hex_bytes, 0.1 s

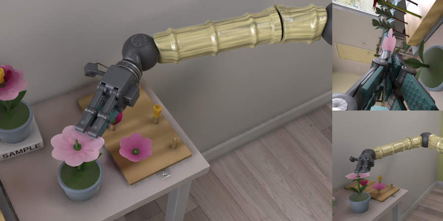R -98 802 598, -42 11 -90, 7 99 8, 3. Camera 951, 6 77 63, 100 -7 0

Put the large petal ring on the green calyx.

800800800800800800FFF
